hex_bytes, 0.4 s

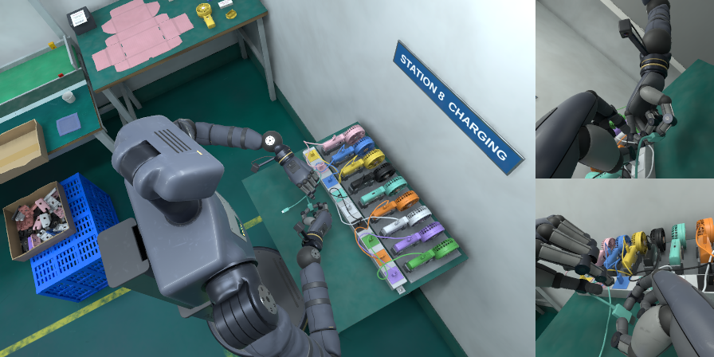R -3 1130 454, -38 55 75, 88 -3 47, 4, tips 19 33 107, 18 59 108, 7 45 63, -10 43 56, -22 42 51. L -1 1077 480, 46 82 -35, -39 54 75, 7, tips 15 -31 125, 16 -63 126, 6 -43 74, -10 -40 66, -22 -39 60. Base. Camera 1224, -12 88 45, 99 14 0

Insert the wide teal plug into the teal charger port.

800800800800800800FFF8008008008008008008008008008008008008008008008F682C8E686491F7D3EC1800800800800800800800800800800800800800800800800800800
